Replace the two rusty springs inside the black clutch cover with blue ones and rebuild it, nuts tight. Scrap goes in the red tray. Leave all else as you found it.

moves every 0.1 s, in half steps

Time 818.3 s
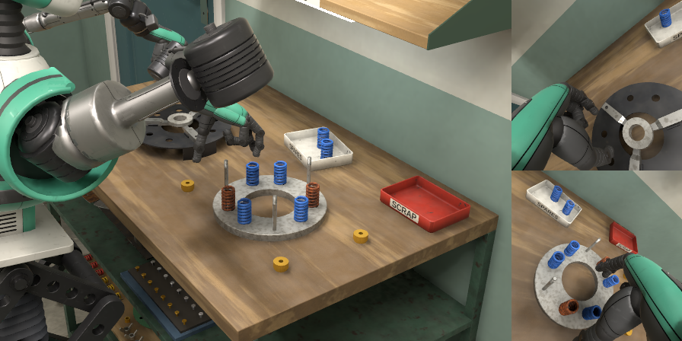C529 R486663566500600500595500532096t515488623i524604625m506604625r490540566l479539560e491588482 L452663659500600500417500445033t515487624i515420625m506456575r490460567l478461560e350638658

Rm500502500
R502506499t500509501i500497500m500496500
R500528494500502500500t500514502i500490501m500490501
R501552492500504500500t500516501i500486501m500488500
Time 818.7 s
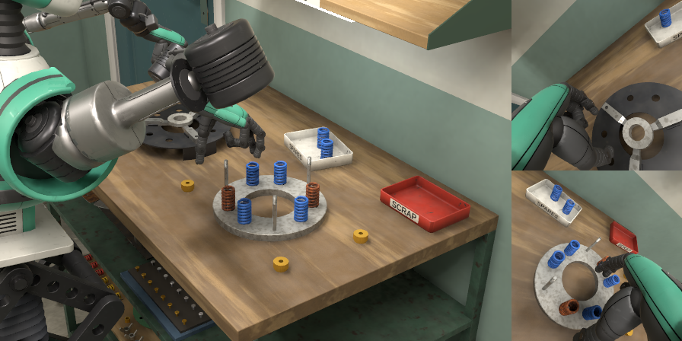C529 R487665566500600500595500532090t515496624i524600625m506602625r490540566l479539560e491588482 L452663659500600500417500445033t515487624i515420625m506456575r490460567l478461560e350638658

R501562492500506500500t500513500i500488500m500488500
R502556496t500512500i500489500m500489500
R502534499t500506500i500489500m500488500e506508516
R500512500t500505500i500499500m500499500
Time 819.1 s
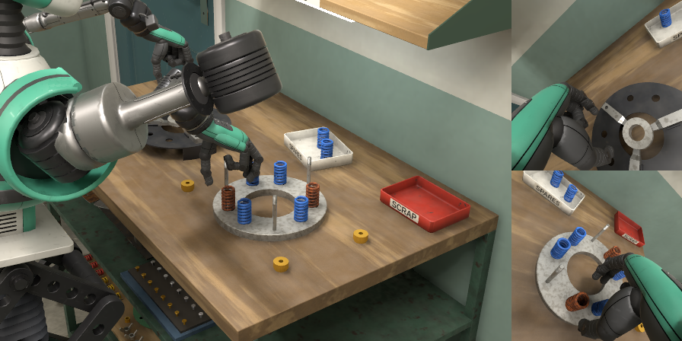C529 R487676565500600500596500530060t515511624i524584626m506587625r490540566l479539560e494592486 L452663659500600500417500445033t515487624i515420625m506456575r490460567l478461560e350638658

Rt500509500i500498500m500498500r500500499l500500499
Rt500502500i500498500m500496500r501500500l501500500
Rt500502500m500496500
R500506500t500497500i500500499m500499500
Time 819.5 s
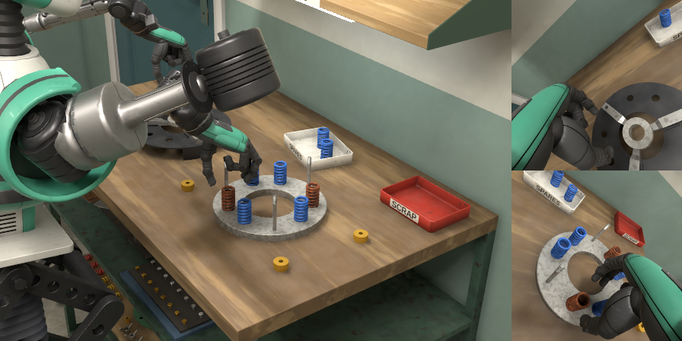C529 R487676565500600500596500530052t515515624i524582626m506582625r490540566l479539559e494592486 L452663659500600500417500445033t515487624i515420625m506456575r490460567l478461560e350638658

R500524503i500499500m500498500
R500538506r499500500
R500528503
hold
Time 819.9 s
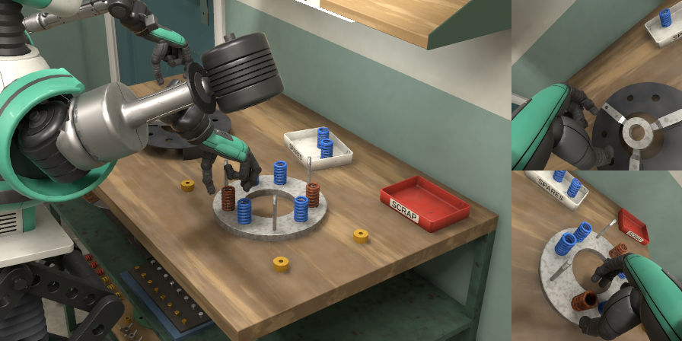C529 R487682566500600500596500529052t515513624i524581626m506581625r490540566l479539560e495594490 L452663659500600500417500445033t515487624i515420625m506456575r490460567l478461560e350638658

hold
hold
hold
R500522503t500504500i500496500m500496500e509520508
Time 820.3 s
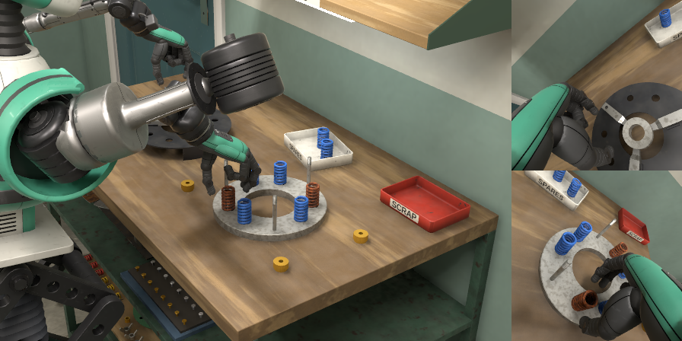C529 R487682566500600500596500530052t515513624i524581626m506581625r490540566l479539560e495594489 L452663659500600500417500445033t515487624i515420625m506456575r490460567l478461560e350638658

R500542503t500505500i500495500m500495500e518542511
R500546500i500495500m500495500
R502530499t500504500i500494500m500495500
R500516500t500504500i500494500m500495500
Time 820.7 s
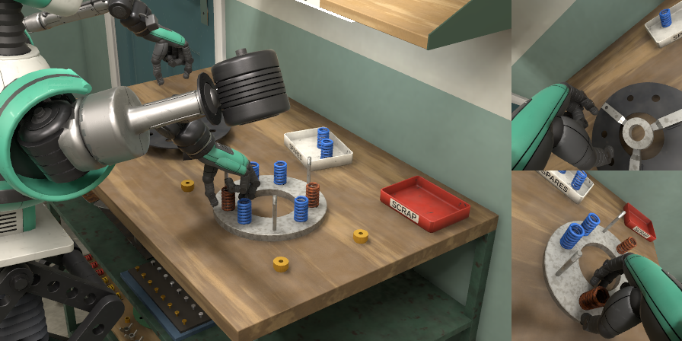C529 R487689566500600500596500529041t515518624i524575626m506575625r490540566l479539560e498601492 L452663659500600500417500445033t515487624i515420625m506456575r490460567l478461560e350637658

Rt500504500i500494500m500495500
Rt500504500i500494500m500495500
Rt500504500i500494500m500495500
Rt500505500i500494500m500495500
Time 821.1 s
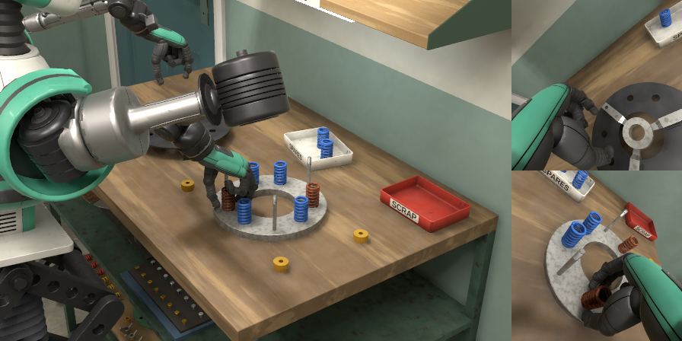C529 R487690566500600500596500530030t515523625i524567626m506568626r490540566l479539560e498601492 L452663659500600500417500445033t515487624i515420625m506456575r490460567l478461560e350637658

Rt500505500i500494500m500495500
Rt500505500i500494500m500495500
Rt499500500i500498500m500494500
Rt500502499i500497499m500499499
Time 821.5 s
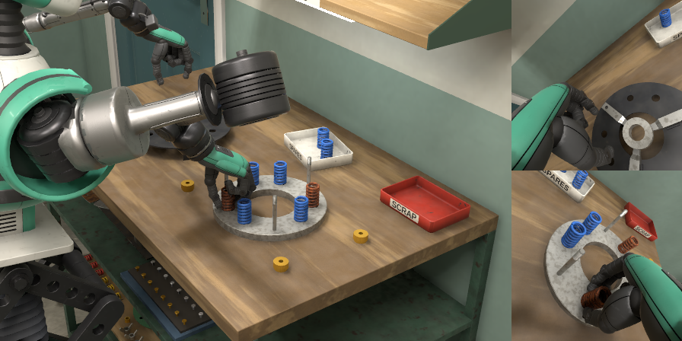C529 R487690566500600500596500529022t515526625i524562626m506563626r490540566l479539560e498601492 L452663659500600500417500445033t515487624i515420625m506456575r490460567l478461560e350637658

Rt500507498i499495498m500498498r500500499l500500499
Rt501513497i499493498m500496498r500500497l500500497
R499496498
R499492498r500500497
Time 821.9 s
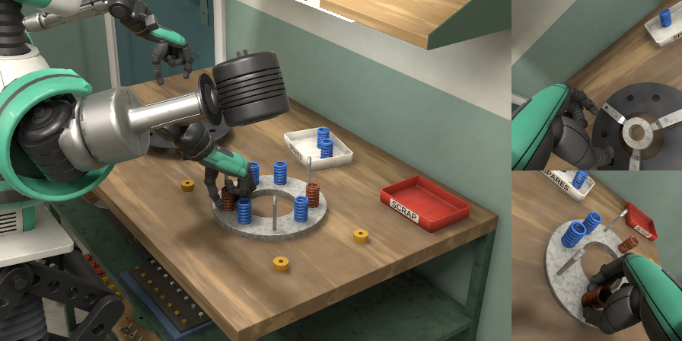C529 R487690566500600500596500529020t515527624i524562626m506563625r490540564l479539557e498601492 L452663659500600500417500445033t515487624i515420625m506456575r490460567l478461560e350637658

R500488500m500495498r500500497l501501498
R500484500l501501498
R500472500r500500497l501501498
R500452500r500501497l500500498
